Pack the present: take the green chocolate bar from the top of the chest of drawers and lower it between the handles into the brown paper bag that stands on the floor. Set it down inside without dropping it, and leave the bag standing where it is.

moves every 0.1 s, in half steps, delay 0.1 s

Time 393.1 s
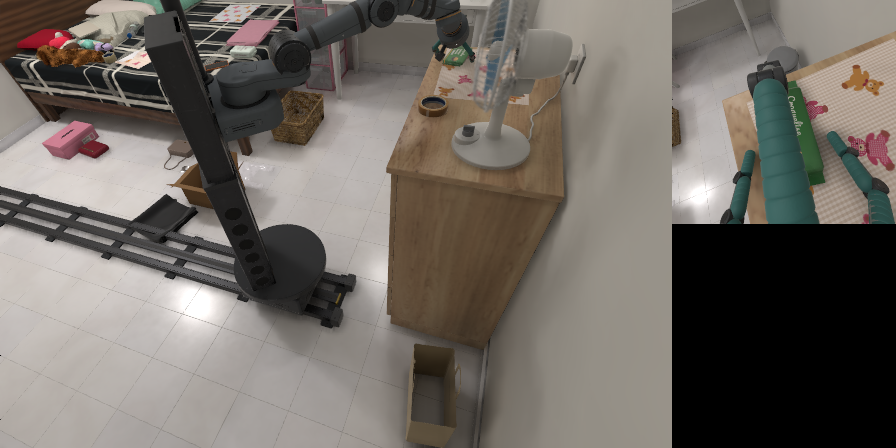C548 R597661609537567565592463487128e516597544

hold
hold
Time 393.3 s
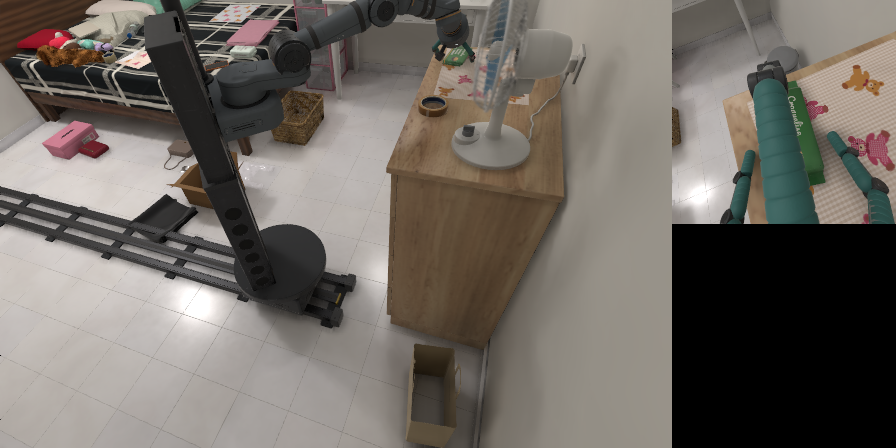C548 R597661609536567565592463487128e516597544

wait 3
R500498500
R500496500500500500460
R500498500500500500460
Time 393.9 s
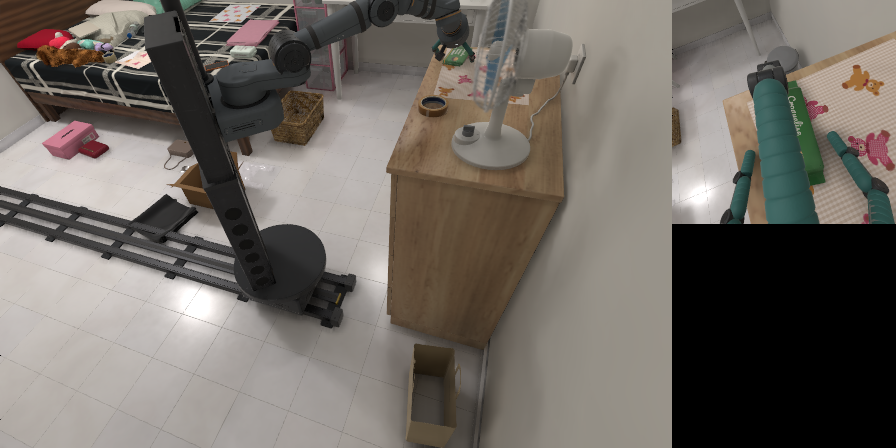C548 R597661609536567565592463487128e515596544

R500498500500500500460
R500500500500500500460
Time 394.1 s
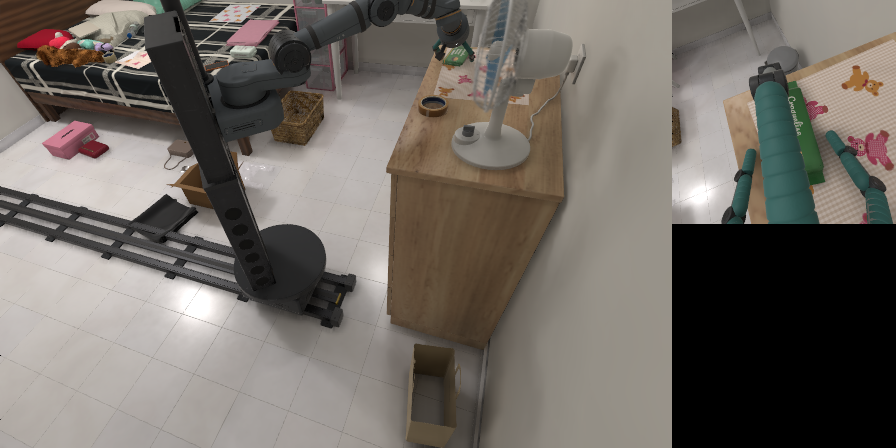C548 R597661609536567565592463487117e515596544

R500500500500500500462
hold
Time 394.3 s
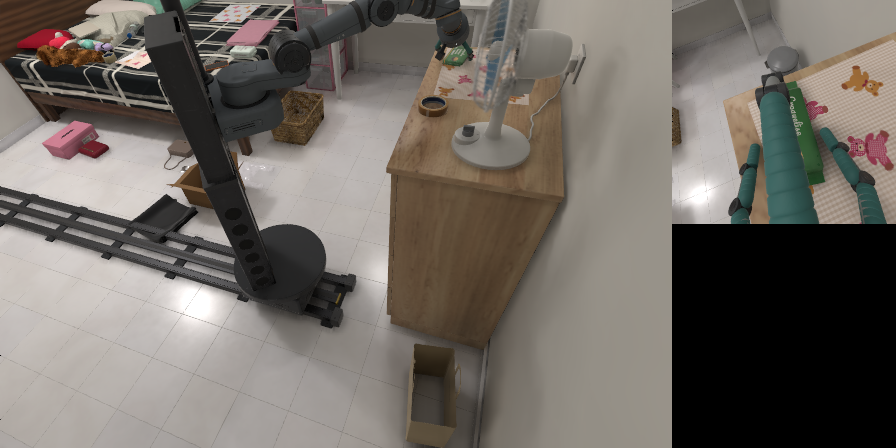C548 R597661609536567565592463487100e515596544

hold
hold
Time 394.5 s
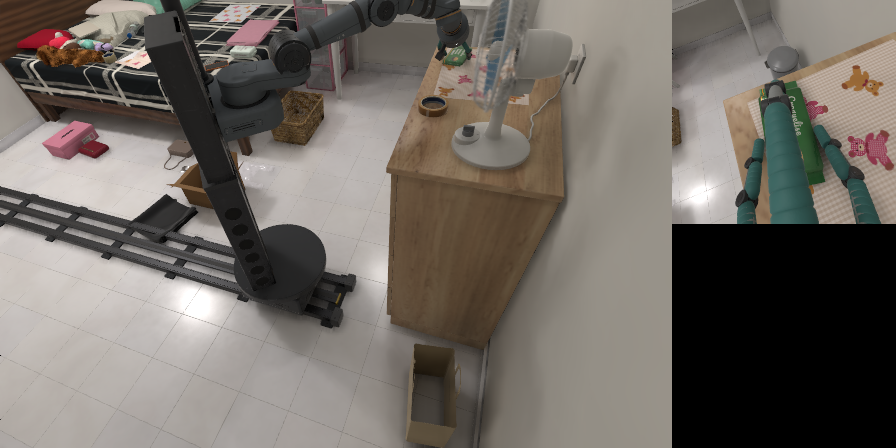C548 R597661609536567565592463487089e515596544

hold
hold
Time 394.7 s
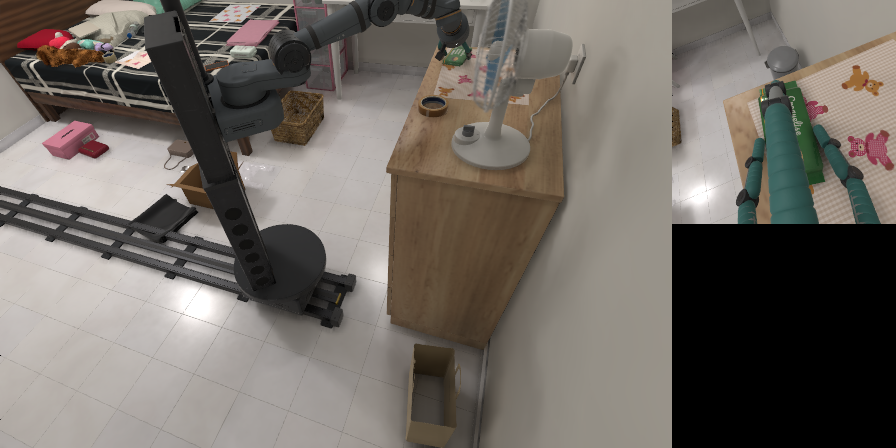C548 R597661609536567565592463487089e515596544

R498482496
R495464490
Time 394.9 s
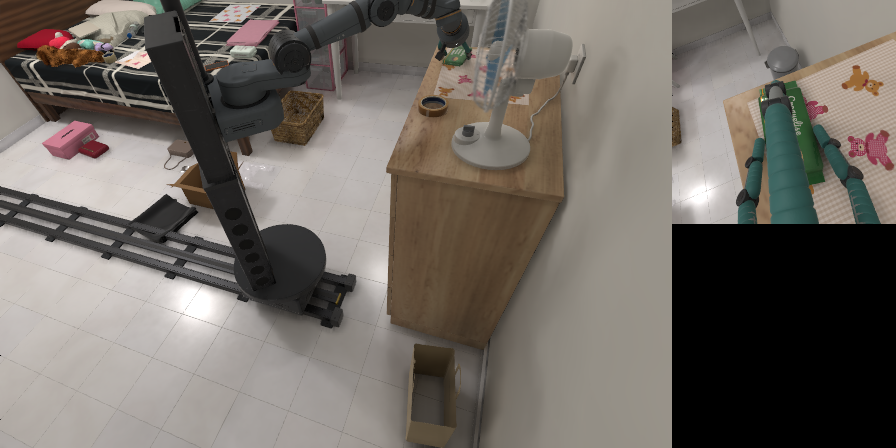C548 R596660609536567565592463487089e515595544

R485448479500504500500
R471442471500510500500
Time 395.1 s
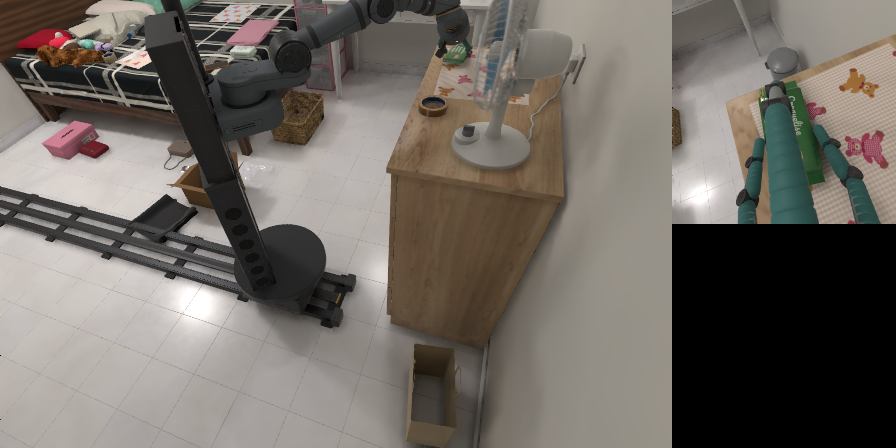C548 R596656608537567565592463486089e513589542

R451448458499518502500
R435462446498526503500e431400460
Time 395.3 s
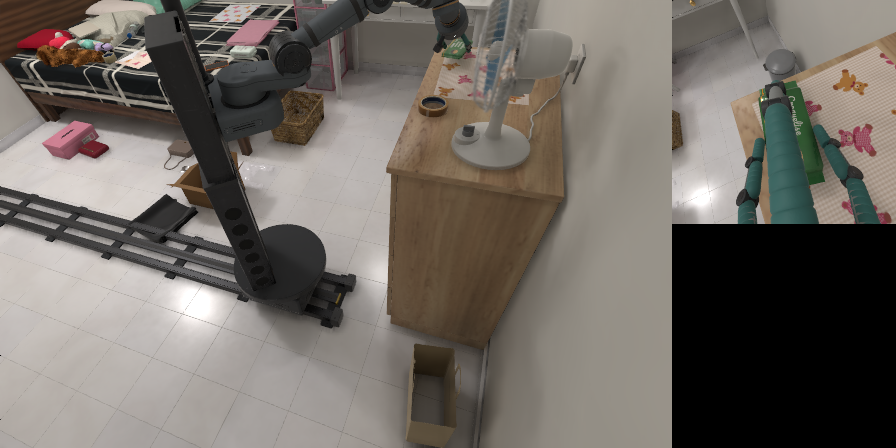C548 R592649604541566563591462481089e508578539

R424478440496532502500
R422490436496534502500
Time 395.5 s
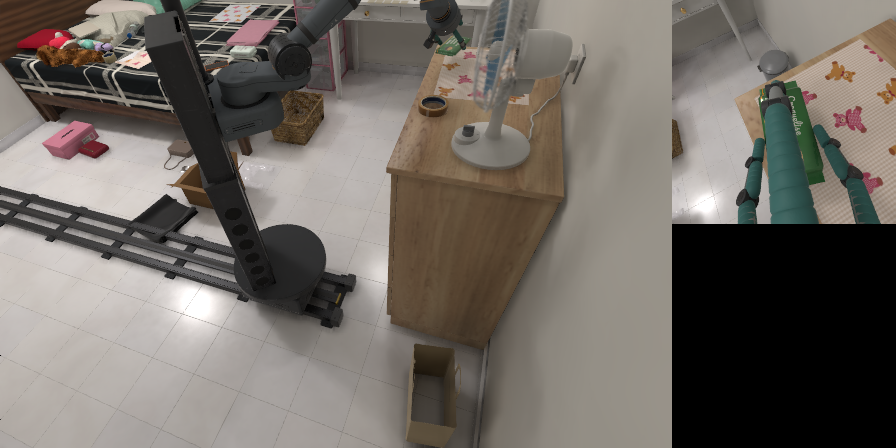C548 R585646598548567557588463471089e499568534

R419498437497534505500
R419500437497534505500
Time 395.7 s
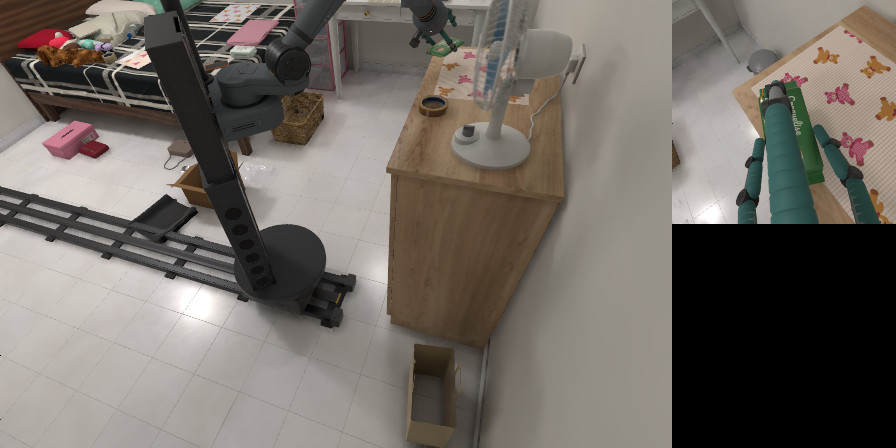C548 R576645591555567550583463459089e490562530

R419498437497534505500
R419498437497534505500
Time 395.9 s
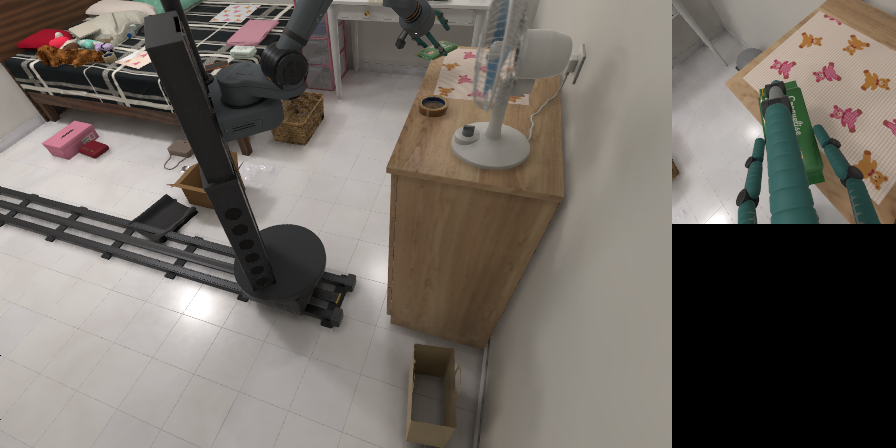C548 R568644584560568542578463449089e482559525

R421498438498534503500
R422498440498536503500e438468486
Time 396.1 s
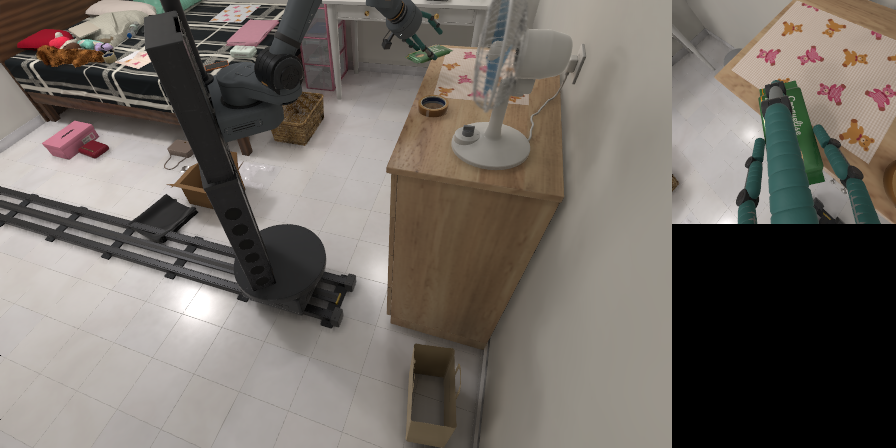C548 R559643577564569533571464440089e474557522

R422496440500536504500
R425496443500534504500
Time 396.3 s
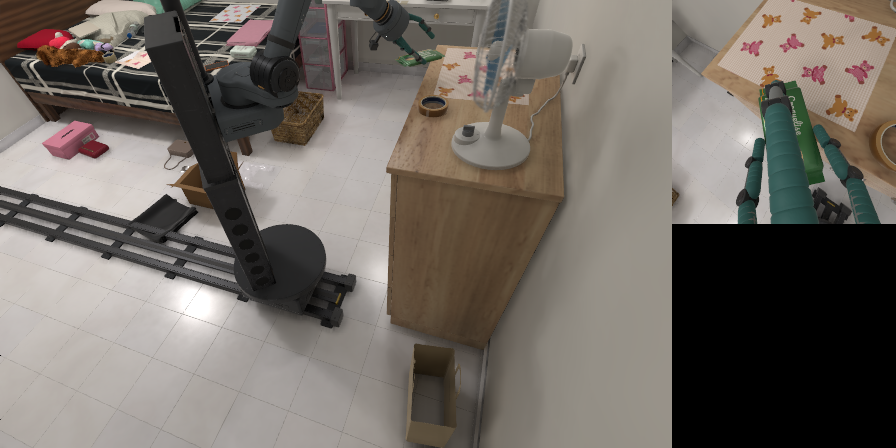C548 R550642571567570525562464431089e467553520

R433498448498532503500
R446498458498526503500
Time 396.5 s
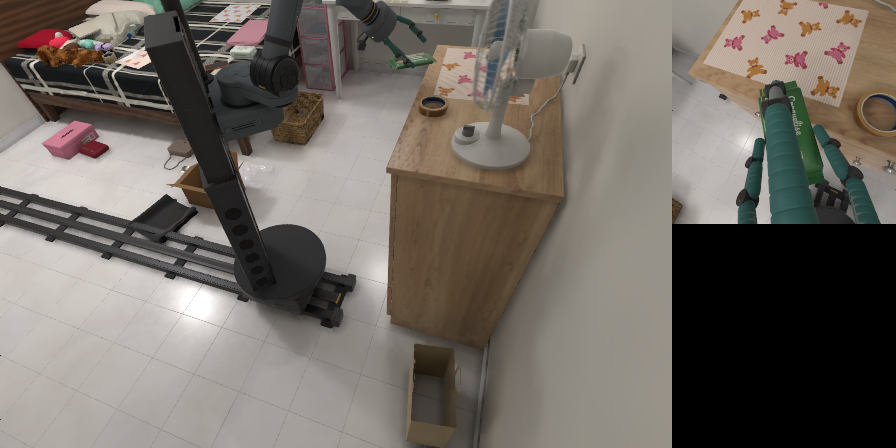C548 R542642564569571516554465423089e462550518

R461498472498520503500
R475498483499514502500
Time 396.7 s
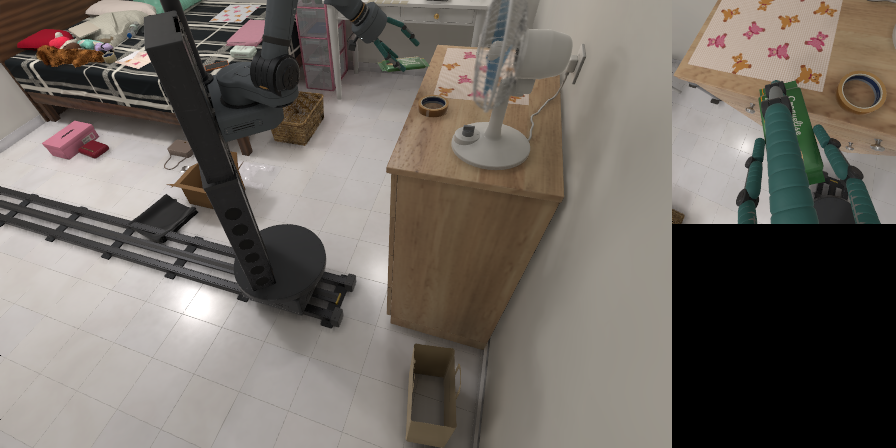C548 R536642560569571510547465419089e460549518

R488500493
hold
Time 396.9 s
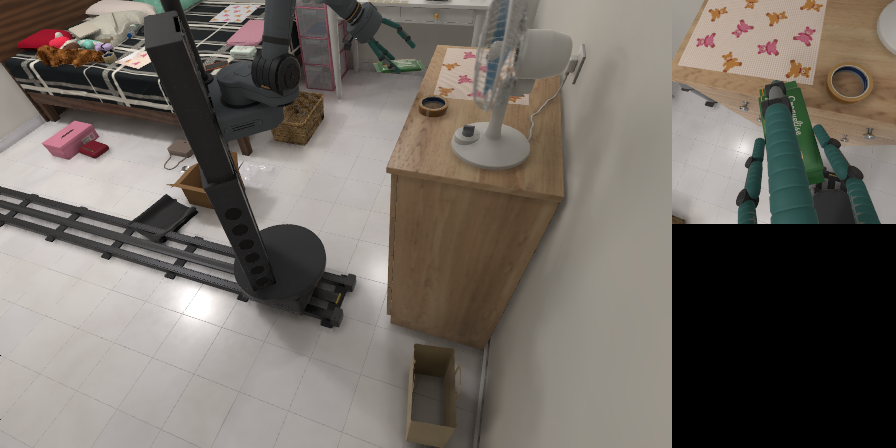C548 R534641558569572506544465417089e459549518

hold
hold
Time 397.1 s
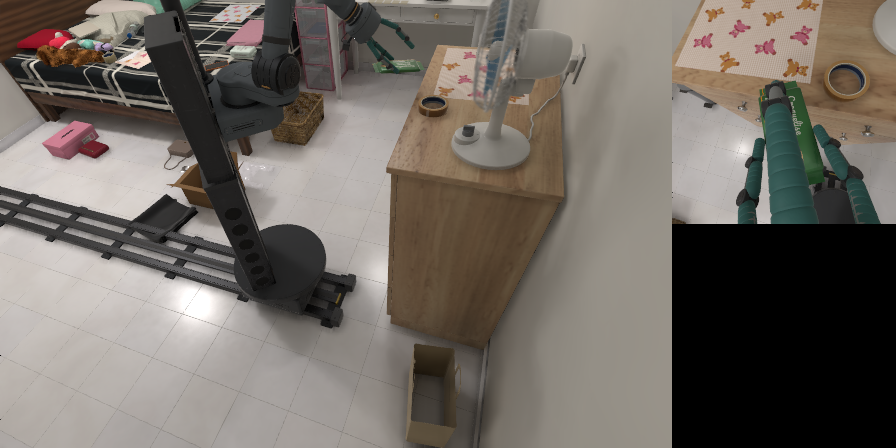C548 R534642558569572506544465417089e459549518

hold
hold
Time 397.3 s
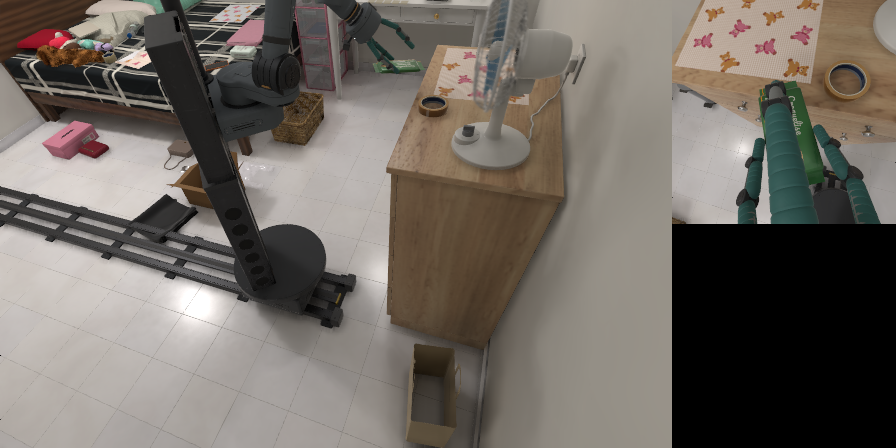C548 R534642558569572506544465417089e459549518

B500500497
B499501488
B497503475
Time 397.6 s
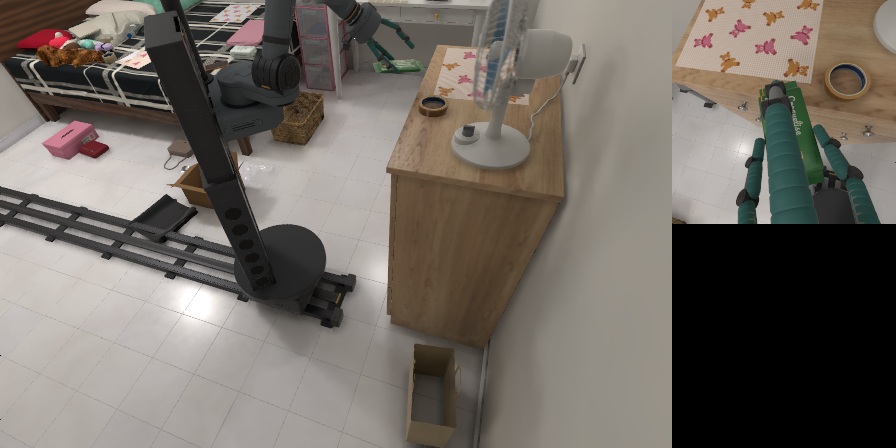C548 R534642557569572506543465417089e459549517

B495504462
B493505451
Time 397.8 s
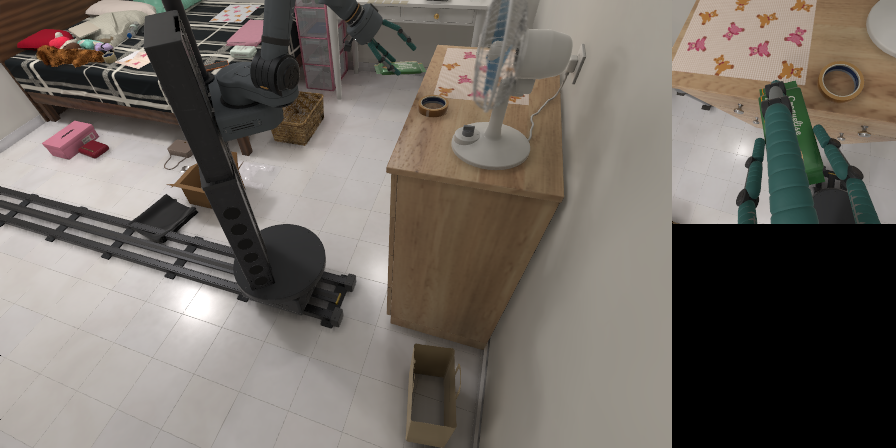C548 R535642551570572503539465415089e458549514

B492506441
B490507433
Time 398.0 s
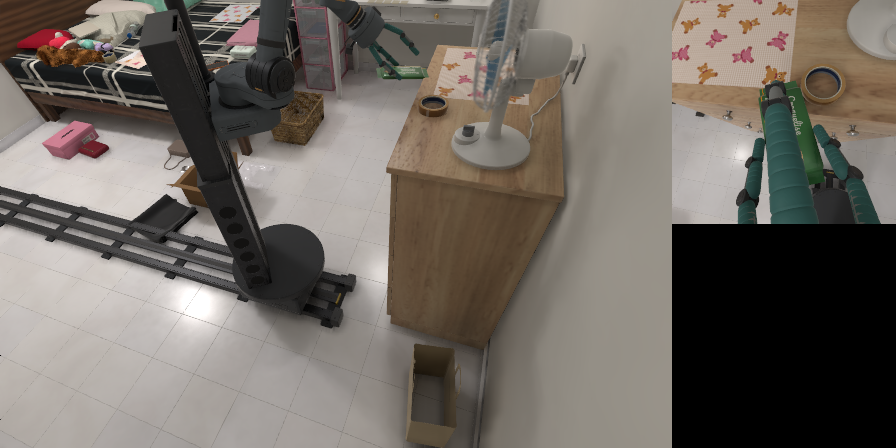C548 R536642541570572497532465412089e456549509

B489507428
B489506425
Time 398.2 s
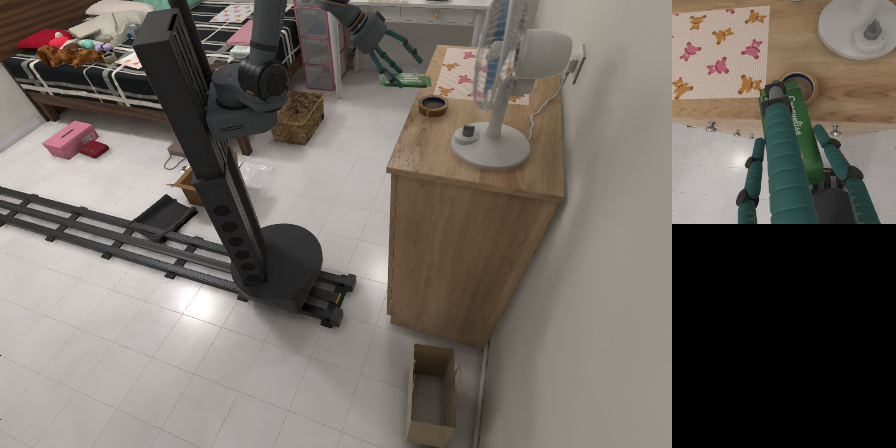C548 R536642527569572490523465409089e453549504

B488505425
B488505427
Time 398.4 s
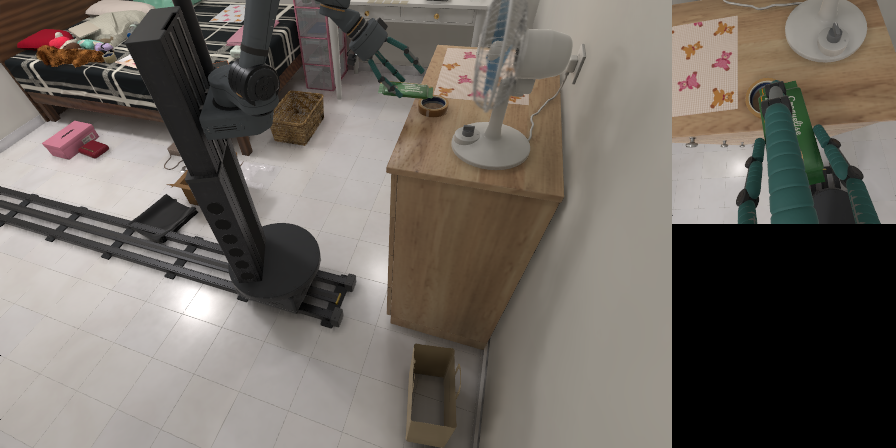C548 R534642511567572482513465407089e449549497

B489504431
B490502439
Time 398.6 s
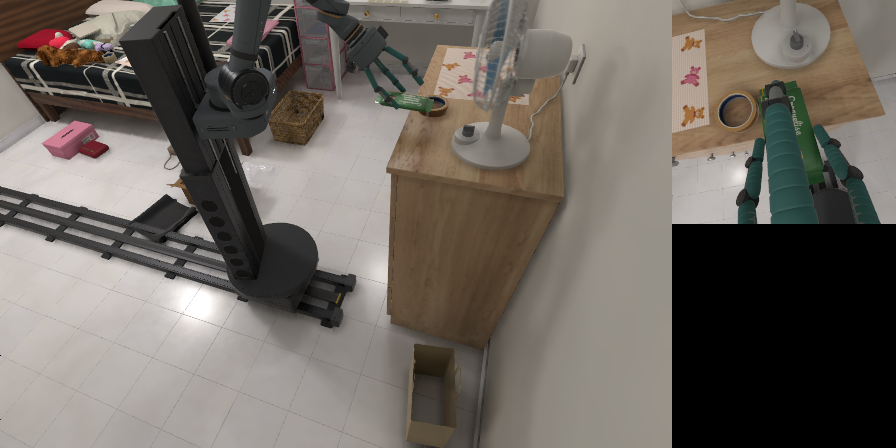C548 R530642495565572475502465406089e444549492

B492502448
B493502459
